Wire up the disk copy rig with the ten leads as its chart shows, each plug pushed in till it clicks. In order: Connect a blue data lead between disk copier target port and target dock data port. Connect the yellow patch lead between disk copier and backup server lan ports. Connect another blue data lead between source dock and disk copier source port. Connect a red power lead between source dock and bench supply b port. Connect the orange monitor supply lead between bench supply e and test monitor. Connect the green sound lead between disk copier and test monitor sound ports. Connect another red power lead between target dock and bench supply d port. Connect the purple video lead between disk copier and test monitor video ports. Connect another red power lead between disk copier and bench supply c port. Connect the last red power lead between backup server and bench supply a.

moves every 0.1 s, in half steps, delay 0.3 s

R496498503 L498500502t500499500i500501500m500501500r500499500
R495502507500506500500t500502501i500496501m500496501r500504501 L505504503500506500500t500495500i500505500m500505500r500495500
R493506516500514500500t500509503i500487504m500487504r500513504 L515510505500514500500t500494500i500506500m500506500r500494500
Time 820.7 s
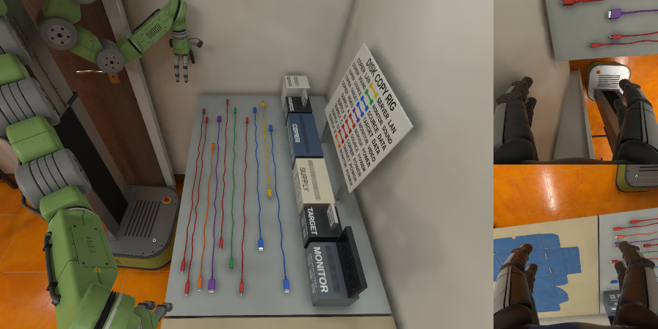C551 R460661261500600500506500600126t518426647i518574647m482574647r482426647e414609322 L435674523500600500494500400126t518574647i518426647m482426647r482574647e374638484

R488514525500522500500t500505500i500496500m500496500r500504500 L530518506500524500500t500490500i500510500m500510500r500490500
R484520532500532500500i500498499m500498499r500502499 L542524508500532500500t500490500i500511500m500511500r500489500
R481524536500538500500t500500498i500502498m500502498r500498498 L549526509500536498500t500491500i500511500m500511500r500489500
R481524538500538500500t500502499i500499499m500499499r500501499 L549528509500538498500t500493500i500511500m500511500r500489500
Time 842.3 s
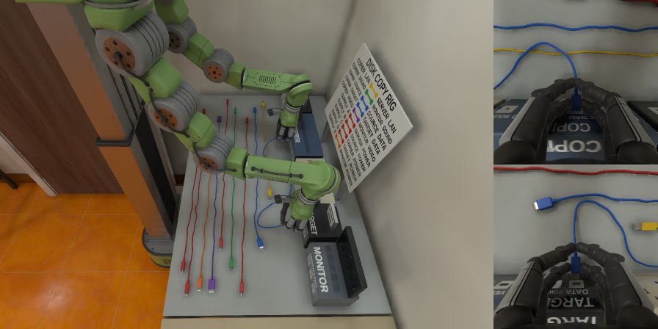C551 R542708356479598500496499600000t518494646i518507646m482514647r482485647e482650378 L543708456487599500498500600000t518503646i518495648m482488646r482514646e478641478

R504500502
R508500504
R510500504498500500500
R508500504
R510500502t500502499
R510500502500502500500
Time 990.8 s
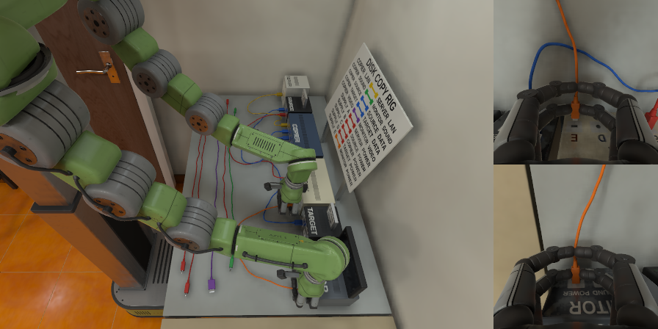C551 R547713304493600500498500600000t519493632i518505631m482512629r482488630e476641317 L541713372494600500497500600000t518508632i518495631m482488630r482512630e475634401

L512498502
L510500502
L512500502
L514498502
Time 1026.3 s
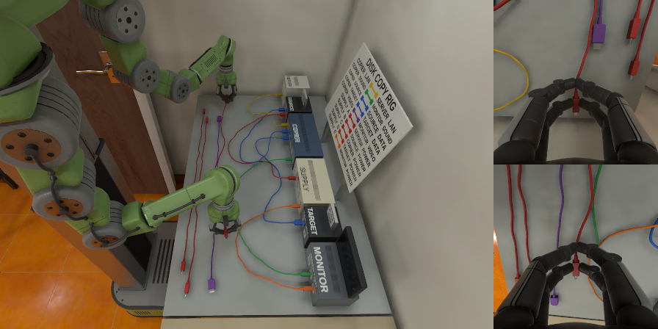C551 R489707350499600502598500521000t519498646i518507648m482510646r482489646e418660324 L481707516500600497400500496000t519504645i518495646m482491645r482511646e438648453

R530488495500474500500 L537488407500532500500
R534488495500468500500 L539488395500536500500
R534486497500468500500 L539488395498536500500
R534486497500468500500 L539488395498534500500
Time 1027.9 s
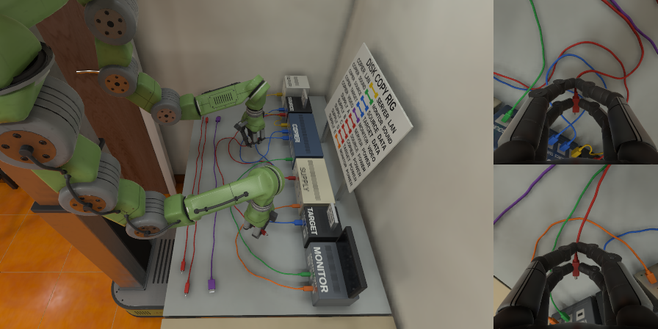C551 R517703348496600501548501587000t519498646i518507648m482510646r482489646e445656331 L513703436497600499439499579000t519504645i518495646m482490645r482511646e439650427

R534500497502468500500 L541498395498536500500
R534500497502468500500 L541498395498536500500
R534500497500468500500 L541498397498536498500
R534500497500468498500 L539500397498534498500
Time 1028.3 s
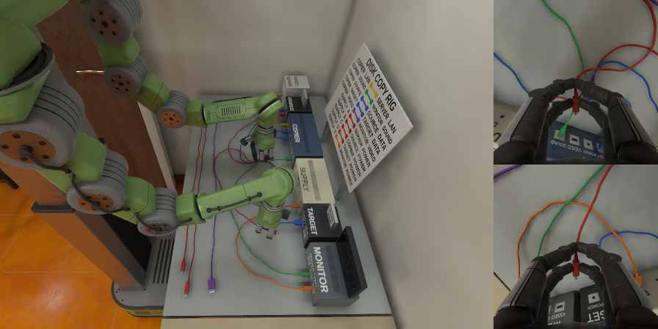C551 R525704347495600501526500596000t519498646i518507648m482510646r482489646e453654332 L521703414496600500462499592000t519504644i518495646m482490645r482511646e447648422

R534500497500468498500 L541500399498534498500
R538508497500474500500 L545506411498530498500
R542518499500482500500 L546514427498526498500
R536522501500490498500 L541520457498516500500
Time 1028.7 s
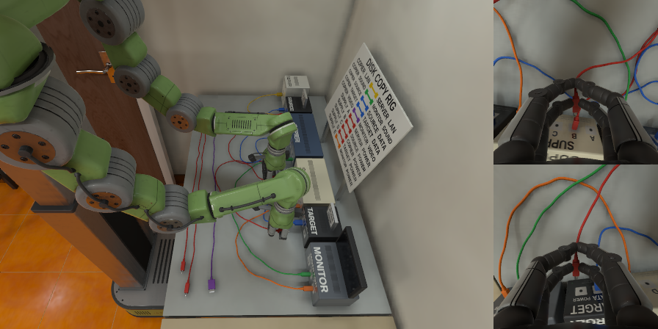C551 R532704346495600500503500600000t519498646i518507648m482510646r482489646e460651333 L530704393496600500486499599000t519504644i518495646m482490645r482511646e458644414

R526518501500496498500 L534522485
R510510500 L518514501
R500502502
R496498502
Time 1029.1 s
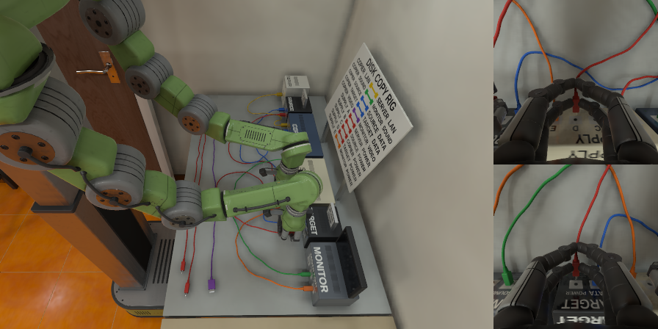C551 R540709346495600500494500600000t519498646i518507648m482510646r482489646e467647333 L539708382495600501499499600000t519504644i518495646m482490645r482511646e469639407

L496498504498500498500
hold
hold
hold
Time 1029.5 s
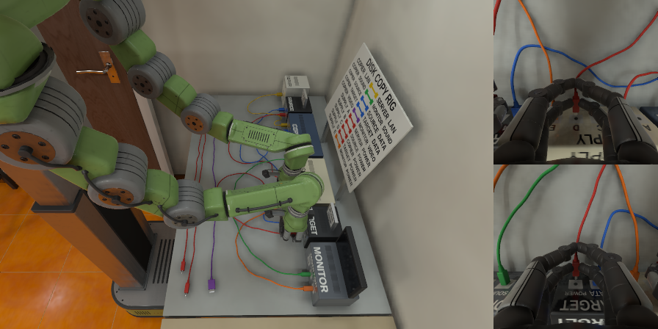C551 R540709346495600500494500600000t519498646i518507648m482510646r482489646e467647333 L539708382496600500499500600000t519504644i518495646m482490645r482511646e469639407

hold
R498496502 L498498502
L498498504
hold
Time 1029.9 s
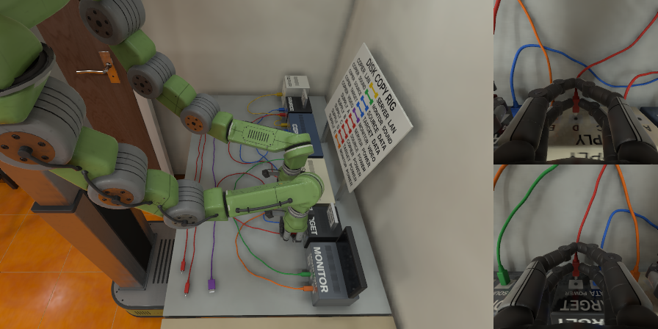C551 R541709346495600500494500600000t519498646i518507648m482510646r482489646e467647333 L540709382496600500499500600000t519503644i518495646m482491645r482511646e469639408

R498498502
L498498500
hold
hold
hold
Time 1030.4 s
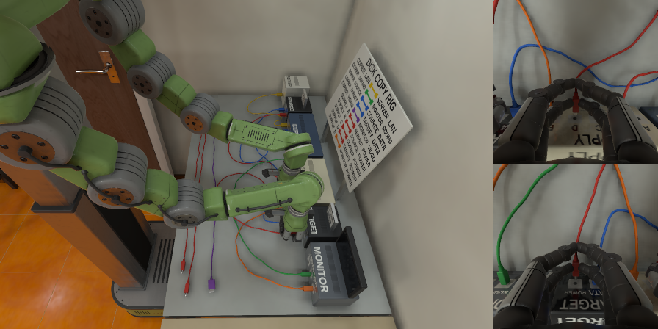C551 R541709346495600500494500600000t519498646i518507648m482510646r482489646e467647334 L540709383496600500499500600000t519503644i518495646m482491645r482511646e469639408

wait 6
R498498500
R500498500500500498500 L500498500
R504498498 L502500498502502502500
R506500498 L504500498
R508500500 L508500500
R508498500 L510498502
R510498500 L508498502
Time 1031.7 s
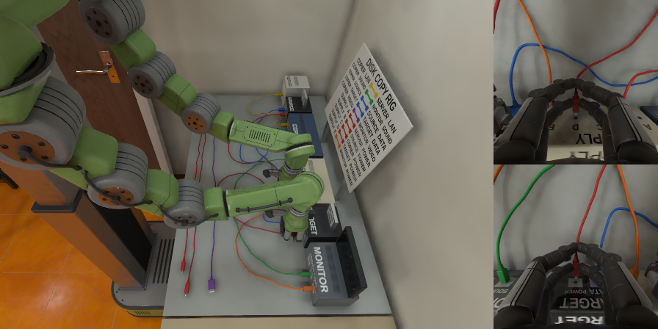C551 R541709346496600500494500600000t519498646i518507648m482510646r482489646e467647334 L540709382495600500500500600000t519503644i518495646m482491645r482511646e470638407

R510496500500500498500 L508496500
R508496500 L508498500
R510498500 L510498500
R514498502 L514498500
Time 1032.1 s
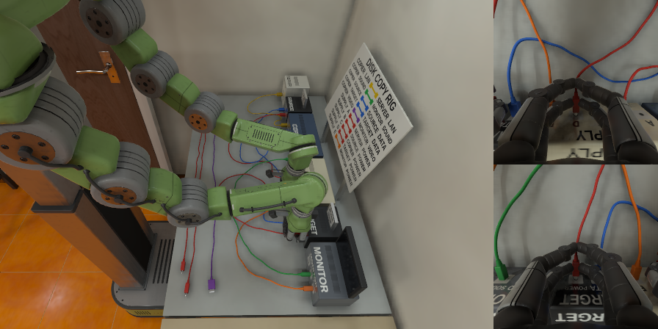C551 R544709346496600500494500600000t519498646i518507648m482510646r482489646e469646334 L542709382495600500500500600000t519503644i518495646m482491645r482511646e472637407

R516496502 L516498500
R516496500 L518496501
Lt499471479
hold
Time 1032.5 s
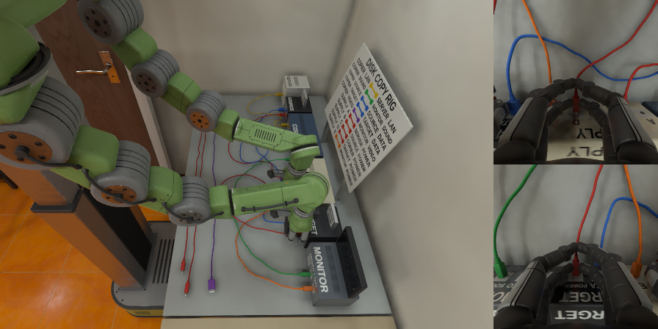C551 R545709346496600500494500600000t519498646i518507648m482510646r482489646e472644334 L543709382494600501500499600000t519503644i518495646m482491645r482511646e475635406

hold
R508496500
hold
hold
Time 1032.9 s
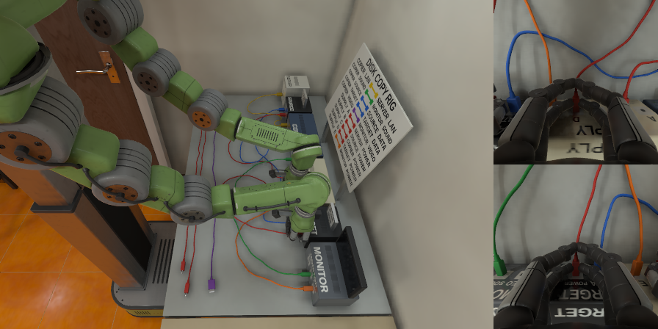C551 R546709346496600500494500600000t519498646i518507648m482510646r482489646e473643334 L544709382495600500499500600000t519503644i518495646m482491645r482511646e476634406

R502498500 L504498502
R496498500t500533475i500452458m500455465r500544466 L500498502i500543464m500545465r500454465
Rt500523483i500462471m500464476r500535477 Lt500480487i500533476m500536477r500463476
Rt500503495i500487490m500486493r500514493 L500498500t500498497i500510493m500514493r500485493
Rt500488500i500507498m500504500r500496500 Lt500511501i500491500m500495500r500503500
